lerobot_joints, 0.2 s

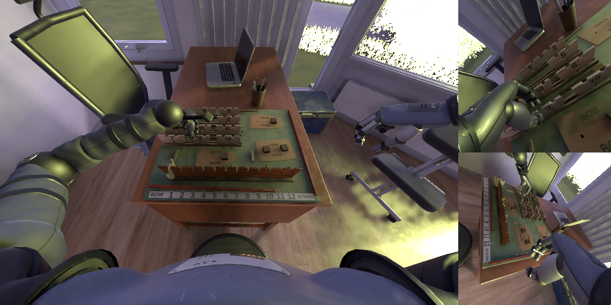R joints 77 101 -63 121 117 -68 -29, 383 -368 251, 0 0 -100, 65 76 0, 20, tips 15 29 125, 24 64 125, 6 64 125, -10 40 66, -21 39 60. L joints 60 42 -67 112 37 -83 63, 561 147 93, 0 0 -100, -100 1 0, 16, tips 15 -31 124, 24 -63 125, 7 -62 125, -10 -40 66, -22 -39 60. Torso joints 606. Base. Head 0 54. Camera 133 0 567, 58 0 -82, 0 -100 0
{"right_j1.pos": 77.2, "right_j2.pos": 101.0, "right_j3.pos": -63.2, "right_j4.pos": 121.3, "right_j5.pos": 117.2, "right_j6.pos": -67.6, "right_j7.pos": -29.3, "right_grip.pos": 21, "right_thumb_x.pos": 14.9, "right_thumb_y.pos": 29.1, "right_thumb_z.pos": 124.5, "right_index_x.pos": 23.8, "right_index_y.pos": 64.3, "right_index_z.pos": 125.4, "right_middle_x.pos": 6.1, "right_middle_y.pos": 64.0, "right_middle_z.pos": 125.5, "right_ring_x.pos": -10.0, "right_ring_y.pos": 39.9, "right_ring_z.pos": 66.0, "right_little_x.pos": -21.1, "right_little_y.pos": 39.1, "right_little_z.pos": 59.7, "left_j1.pos": 60.3, "left_j2.pos": 41.7, "left_j3.pos": -67.1, "left_j4.pos": 112.0, "left_j5.pos": 37.1, "left_j6.pos": -82.5, "left_j7.pos": 62.9, "left_grip.pos": 17, "left_thumb_x.pos": 15.2, "left_thumb_y.pos": -30.9, "left_thumb_z.pos": 124.4, "left_index_x.pos": 23.5, "left_index_y.pos": -62.6, "left_index_z.pos": 125.3, "left_middle_x.pos": 6.6, "left_middle_y.pos": -61.9, "left_middle_z.pos": 125.0, "left_ring_x.pos": -10.0, "left_ring_y.pos": -40.2, "left_ring_z.pos": 66.3, "left_little_x.pos": -21.7, "left_little_y.pos": -38.8, "left_little_z.pos": 59.5, "t1.pos": 605.7, "forward.pos": 0.0, "left.pos": 0.0, "turn_left.pos": 0.0, "pan.pos": 0.0, "tilt.pos": 54.4}

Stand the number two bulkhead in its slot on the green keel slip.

{"right_j1.pos": 77.1, "right_j2.pos": 101.1, "right_j3.pos": -63.4, "right_j4.pos": 121.4, "right_j5.pos": 117.1, "right_j6.pos": -67.3, "right_j7.pos": -29.4, "right_grip.pos": 21, "right_thumb_x.pos": 15.0, "right_thumb_y.pos": 29.1, "right_thumb_z.pos": 124.5, "right_index_x.pos": 23.5, "right_index_y.pos": 64.6, "right_index_z.pos": 125.1, "right_middle_x.pos": 6.0, "right_middle_y.pos": 64.2, "right_middle_z.pos": 125.6, "right_ring_x.pos": -10.0, "right_ring_y.pos": 39.9, "right_ring_z.pos": 65.9, "right_little_x.pos": -20.7, "right_little_y.pos": 39.1, "right_little_z.pos": 59.8, "left_j1.pos": 59.3, "left_j2.pos": 41.9, "left_j3.pos": -68.8, "left_j4.pos": 111.5, "left_j5.pos": 35.5, "left_j6.pos": -80.5, "left_j7.pos": 63.9, "left_grip.pos": 9, "left_thumb_x.pos": 15.2, "left_thumb_y.pos": -35.4, "left_thumb_z.pos": 124.4, "left_index_x.pos": 23.5, "left_index_y.pos": -58.1, "left_index_z.pos": 125.3, "left_middle_x.pos": 6.6, "left_middle_y.pos": -57.9, "left_middle_z.pos": 125.0, "left_ring_x.pos": -10.0, "left_ring_y.pos": -40.2, "left_ring_z.pos": 66.3, "left_little_x.pos": -21.4, "left_little_y.pos": -38.8, "left_little_z.pos": 59.7, "t1.pos": 607.3, "forward.pos": 0.0, "left.pos": 0.0, "turn_left.pos": 0.0, "pan.pos": 0.1, "tilt.pos": 54.4}
